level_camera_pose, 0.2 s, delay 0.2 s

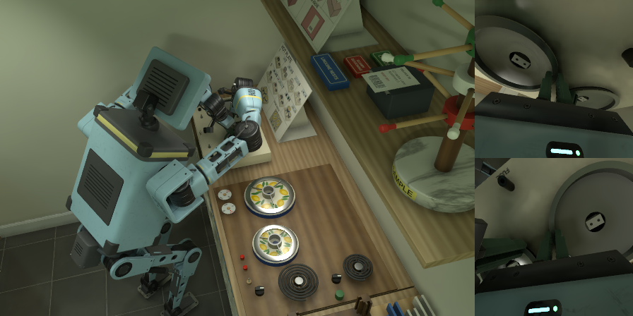R -109 1336 1597, -33 94 4, 11 -1 99, 8. L -111 1336 1522, 25 94 24, -67 0 74, 10. Base. Camera 1420, -4 70 71, 100 6 0
R473834649467594504511499599008 L472834631525594524433500574010 B500500500

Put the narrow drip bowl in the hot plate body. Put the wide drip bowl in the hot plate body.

R473836649468594506511497599000 L473836631524594522432500574000
